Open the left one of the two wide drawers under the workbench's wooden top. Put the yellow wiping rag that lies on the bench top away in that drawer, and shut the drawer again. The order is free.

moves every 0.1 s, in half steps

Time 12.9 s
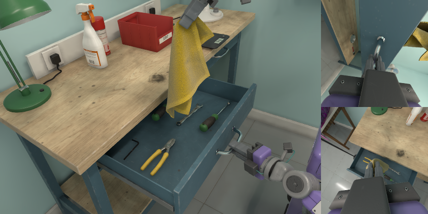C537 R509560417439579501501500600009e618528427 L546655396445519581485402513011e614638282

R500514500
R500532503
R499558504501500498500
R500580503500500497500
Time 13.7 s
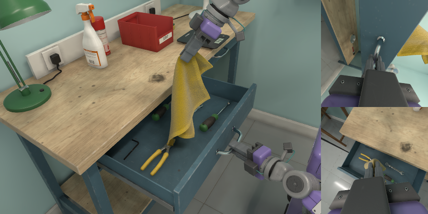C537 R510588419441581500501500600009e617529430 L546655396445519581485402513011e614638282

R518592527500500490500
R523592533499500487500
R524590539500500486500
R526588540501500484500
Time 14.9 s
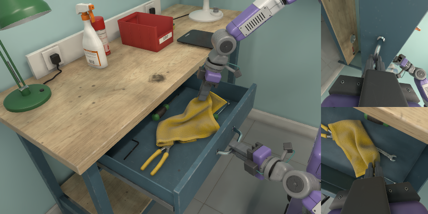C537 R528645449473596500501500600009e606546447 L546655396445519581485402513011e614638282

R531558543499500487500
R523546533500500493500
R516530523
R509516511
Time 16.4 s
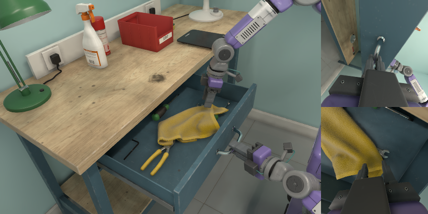C537 R534656457479598500501500600046e605552453 L546655396445519581485402513011e614638282

hold
hold
R501492498500500500525
R501478498
R503458495
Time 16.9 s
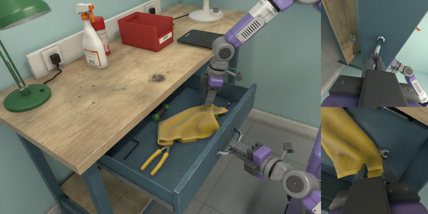C537 R534654457479598500501500600046e606551453 L546655396445519581485402513011e614638282

R506432495
R509412494
R512402494
R511400491
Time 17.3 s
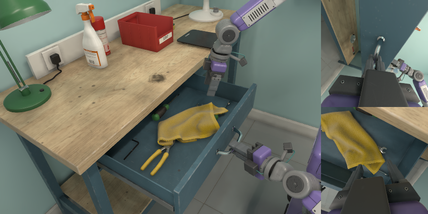C537 R536639456479598500501500600071e613541451 L546655396445519581485402513011e614638282

R510404492
R509416494
R505438496
R502464497
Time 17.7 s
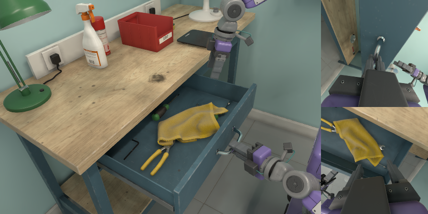C537 R538618454479598500501500600071e620533449 L546655396445519581485402513011e614638282

R501486498
R500496500
hold
R500500500
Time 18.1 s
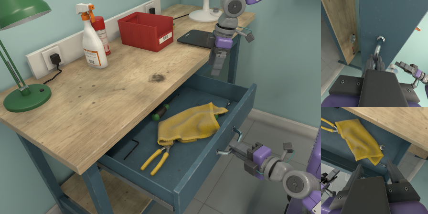C537 R538616454479598500501500600071e621533449 L546655396445519581485402513011e614638282

L496506502
L478506514
L453508533e446528525
L430508548
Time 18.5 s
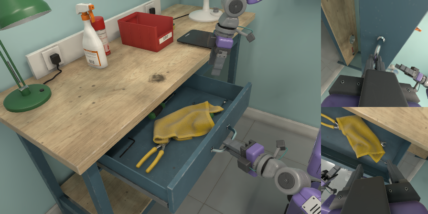C537 R539616454479598500501500600071e621532449 L540655400445519581485402513011e609640285

L421508557
L419508556
L419508556
L419508556
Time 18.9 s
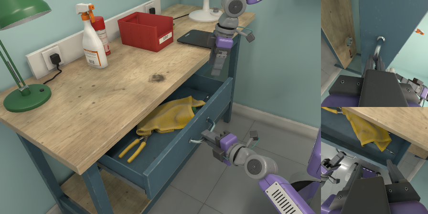C537 R539616454479598500501500600071e621532449 L523655412445519582485402513011e589645294

L418508558
L419508556
L419508556e435502562
L419508556
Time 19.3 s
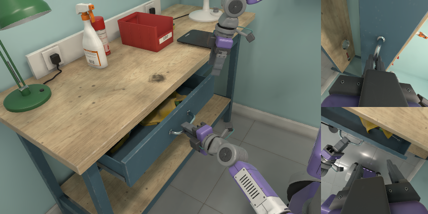C537 R539616454479598500501500600071e621532449 L507655424446519582485402513011e572645306

L419508556
L421508554
L426508551
L439508542
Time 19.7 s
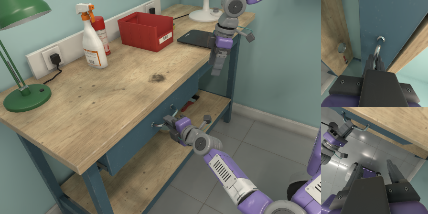C537 R539616454479598500501500600071e621532449 L491655435446519582485402513011e559640319

L451508532
L461508524
L469508520
L475508514
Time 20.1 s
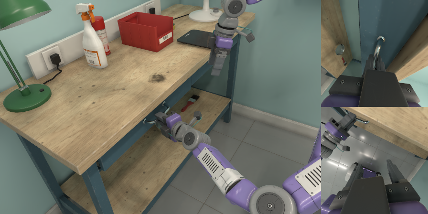C537 R538616454479598500501500600071e621532449 L484655440446519582485402513011e553637327

L480508511
L487508508
L489508505
L492508504
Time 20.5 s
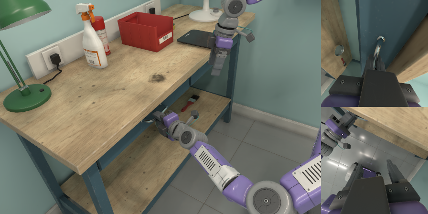C537 R539616454479598500501500600071e621532449 L482655441446519582485402513011e552636329

L489508505
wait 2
L494504501501496496519
L497500500502496497525
L500500500
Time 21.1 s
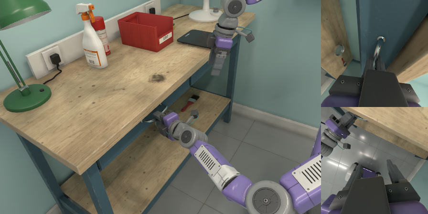C537 R538616454479598500501500600071e621533449 L482655441446520582484402513011e552636329

hold
L500500500501498498500
hold
hold
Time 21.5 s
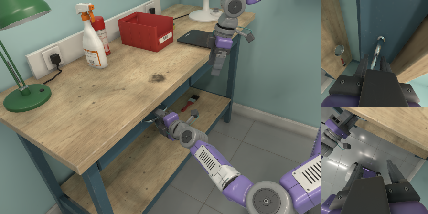C537 R538616454479598500501500600071e621532449 L482655441445520581483402513036e552636329

L501500498500500500529
L511498488
L523496474
L543494457
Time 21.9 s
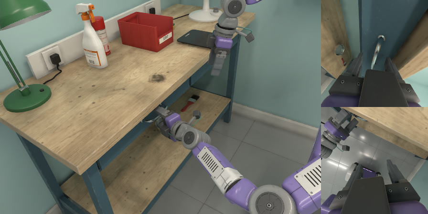C537 R538616454479598500501500600071e621532449 L485655438445520581483402513065e554637325

L558492441
L567490432e554518426
L565490435e556514430
L549494451e544506448
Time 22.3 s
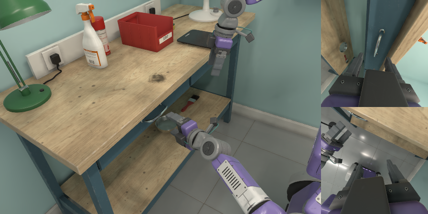C537 R538616454479598500501500600071e621533449 L497653426445520581483402512065e565640310

L532496469e528500466
L516498484501500498500e513498482
Le503498495
hold
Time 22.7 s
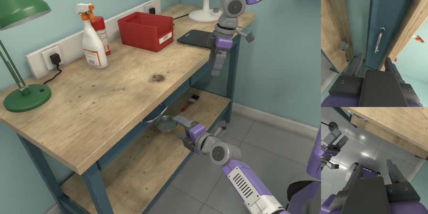C537 R538616454479598500501500600071e621533449 L503652420445520581483402512065e569640305

hold
hold
hold
hold
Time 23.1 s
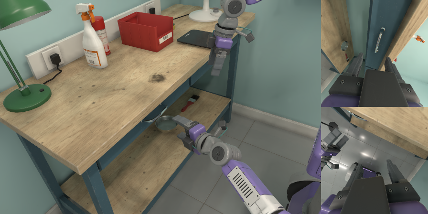C537 R538616454479598500501500600071e621532449 L503652420445520581483402512065e569640305

hold
hold
hold
hold
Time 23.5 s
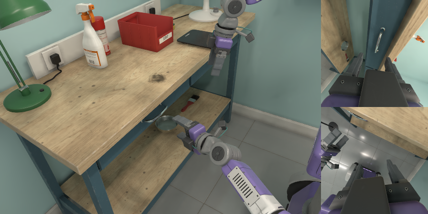C537 R538616454479598500501500600071e621532449 L503652420445520581483402512065e569640305

done
